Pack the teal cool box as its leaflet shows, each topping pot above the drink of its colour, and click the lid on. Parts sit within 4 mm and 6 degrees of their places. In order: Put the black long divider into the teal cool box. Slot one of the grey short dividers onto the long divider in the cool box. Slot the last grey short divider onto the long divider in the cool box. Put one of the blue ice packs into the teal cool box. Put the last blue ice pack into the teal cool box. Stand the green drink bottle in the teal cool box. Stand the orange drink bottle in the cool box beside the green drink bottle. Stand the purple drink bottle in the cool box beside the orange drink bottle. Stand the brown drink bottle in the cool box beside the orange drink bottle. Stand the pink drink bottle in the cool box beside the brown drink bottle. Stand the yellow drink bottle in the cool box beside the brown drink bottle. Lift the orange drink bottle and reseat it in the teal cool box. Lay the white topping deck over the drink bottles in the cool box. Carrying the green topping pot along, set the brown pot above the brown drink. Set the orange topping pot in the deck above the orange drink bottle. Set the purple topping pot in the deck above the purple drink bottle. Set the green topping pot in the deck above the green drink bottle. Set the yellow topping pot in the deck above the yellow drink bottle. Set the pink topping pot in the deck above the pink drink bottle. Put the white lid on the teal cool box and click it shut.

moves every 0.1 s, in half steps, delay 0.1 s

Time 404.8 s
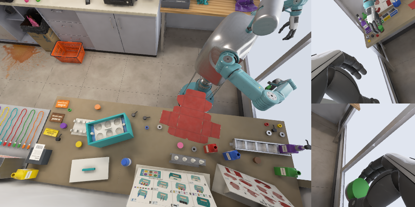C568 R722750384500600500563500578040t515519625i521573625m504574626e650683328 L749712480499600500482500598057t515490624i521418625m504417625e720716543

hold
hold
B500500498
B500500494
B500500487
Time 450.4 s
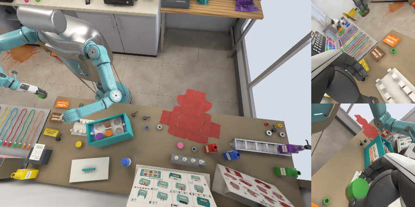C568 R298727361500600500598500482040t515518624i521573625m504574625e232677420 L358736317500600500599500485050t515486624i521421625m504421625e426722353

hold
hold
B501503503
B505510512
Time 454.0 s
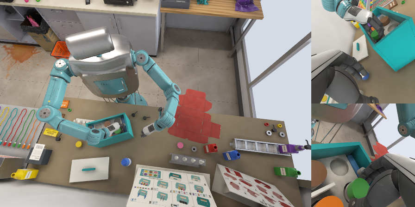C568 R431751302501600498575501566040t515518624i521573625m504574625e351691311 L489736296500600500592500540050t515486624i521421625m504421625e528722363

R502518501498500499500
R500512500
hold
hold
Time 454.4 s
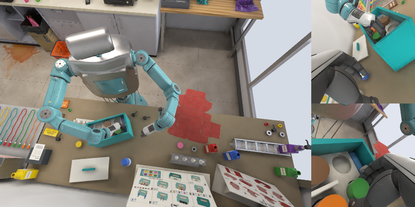C568 R432754302501600497575501566040t515518624i521573625m504574625e350693311 L489736296500600500592500540050t515486624i521421625m504421625e528722363

hold
Rt500502500i500499500m500499500
Rt500501500i500500501m500500501
Rt500499500i500501500m500501500
Rt500498500i500502500m500502500
Rt500497500i500503500m500503500
Rt500497500i500503500m500503500
Ri500503500m500503500
Ri500503500
hold
Rm500501500
hold
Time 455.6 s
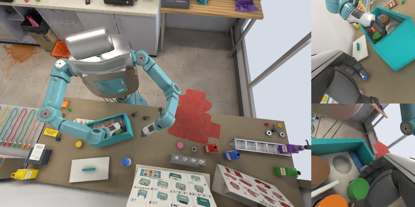C568 R431754302501600497575501566049t514514625i521579625m504579625e350693311 L489736296500600500592500540050t515486624i521421625m504421625e528722363

hold
R502492501
R504478502
R502452501
R498430499500504500500e491458500
R480416495504516502500e471446503
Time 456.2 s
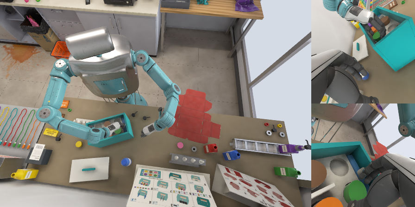C568 R432749303501600497575501566050t514514625i521579625m504579625e350691311 L489736296500600500592500540050t515486624i521421625m504421625e528722363

R456420489509528505500
R424450482511534505500
R401482475511532505500
R388502473509530505500e407500529
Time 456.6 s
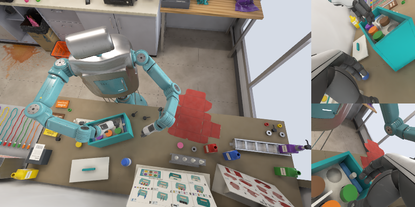C568 R426735301499600500583500555050t515514625i521579625m504579625e340682313 L489736296499600500592500540050t515486624i521421625m504421625e527722363

R387508474510530503500e408502536
R387510474510530503500e415506540
R387512474510528503500e422508544
R386512474510528503500e430506545
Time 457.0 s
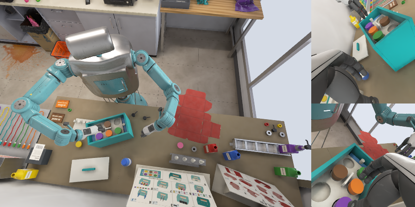C568 R400735296498600508595499532050t515514625i521579625m504579625e321682320 L489736296499600500592500540050t515486624i521421625m504421625e527722363

R387510472510530503500
R386510474510530503500
R387510474509528500500
R386510474509528500500
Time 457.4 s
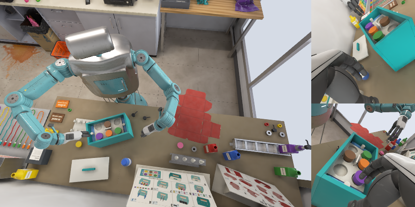C568 R376737290499599516599499511050t515514625i521579625m504579625e307684330 L489736296499600500592500540050t515486624i521421625m504421625e527722363

R388514473509530500500e466504537
R400536476512532499500e475508528
R416560480512534499500
R440588485510534498500
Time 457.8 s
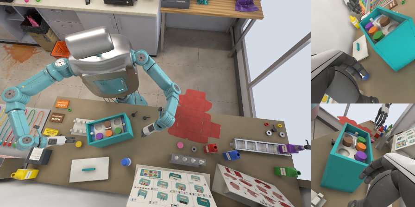C568 R353741286505597523599498489050t515514625i521579625m504579625e299686338 L489736296500600500592500540050t515486624i521421625m504421625e527722363

R462604490509534496500
R480614495509534496500
R490616497508532497500e509540496
R496616498508528497500e515542492
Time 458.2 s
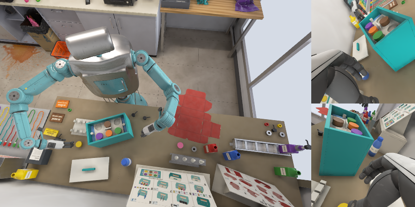C568 R344761284514595528594497465050t515514625i521579625m504579625e298694340 L489736296500600500592500540050t515486624i521421625m504421625e528722363

R498608499506526496500e517548493
R499588502504522496500e514548498
R498562499502516496500e511540505
R498532499501510498500
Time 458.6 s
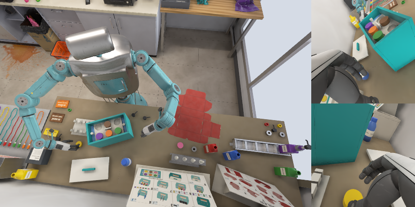C568 R344783284522593530585497448050t515514625i521579625m504579625e301704339 L489736296500600500592500540050t515486624i521421625m504421625e528722363

hold
R500500500
hold
hold
R503516499t501497500i500504500m500504500
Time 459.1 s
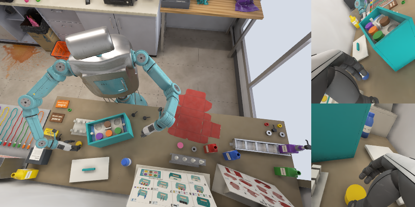C568 R344788283524593529583496444050t515514625i521579625m504579625e302707339 L489736296500600500592500540050t515486624i521421625m504421625e527722363

R504530500e513526497
R504536500m500503500e516534499
R502532501e513530500
R502520501t500499500e509518500
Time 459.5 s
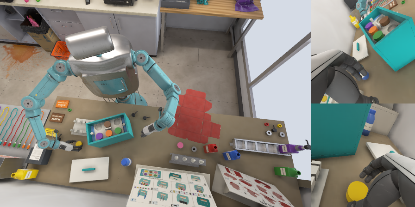C568 R344792283524593529583496444056t515512625i522583625m504583625e304711339 L489736296500600500592500540050t515486624i521421625m504421625e527722363

Re502508501
hold
hold
hold
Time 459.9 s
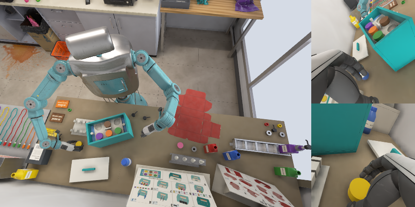C568 R345795284524593529583496444057t515511625i522583625m504583625e305714339 L489737296500600500592500540050t515486624i521421625m504421625e527722363

Rt500505500i500495500m500495500
hold
Rt500505500i500495500m500495500
Rt500504500i500495500m500495500
Rt500504500i500495500m500495500
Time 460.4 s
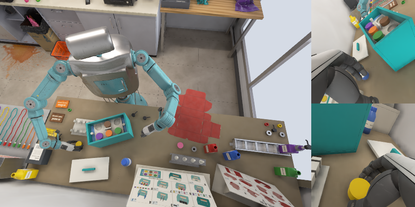C568 R345795284524593529583496444048t515515625i521578625m504578625e305714339 L489736296500600500592500540050t515486624i521421625m504421625e527722363

Rt500504500i500495500m500495500
Rt500499500i500499500m500495500
Rt500501500i500499500m500499500
Rt500505499i500497499
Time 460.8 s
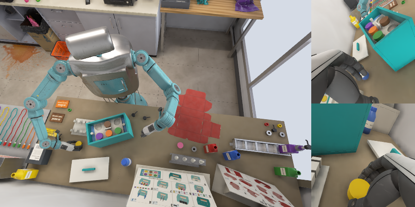C568 R345795284524593529583496444042t515516625i522574626m504573626e305714339 L489736296500600500592500540050t515486624i521421625m504421625e527722363

hold
R500488500m500499499
R500466500500498500500
R498442499
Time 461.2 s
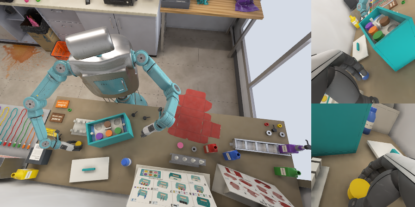C568 R344793284524593529583496444041t515518624i522574625m504573625e305713339 L489736296500600500592500540050t515486624i521421625m504421625e527722363

R500422500500496500500
R500406500500494500500
R500396500500492500500
R502392501500490500500e480450508
